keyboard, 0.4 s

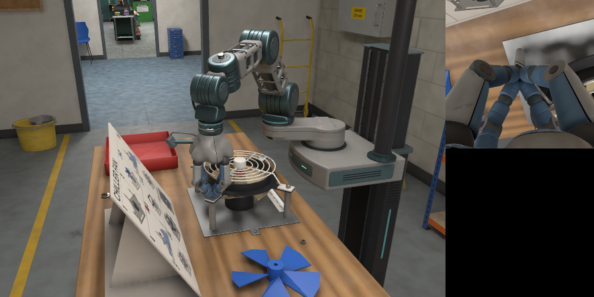R -31 478 878, 0 100 0, 70 0 72, 5, tips 0 -12 157, 12 0 158, 0 12 158, -12 0 158. Base. Camera 597, 0 38 92, 100 1 0

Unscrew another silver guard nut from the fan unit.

> r12 e41 x5 thumb 0 -1 0 index 1 0 1 middle 0 1 0 ring -2 0 1
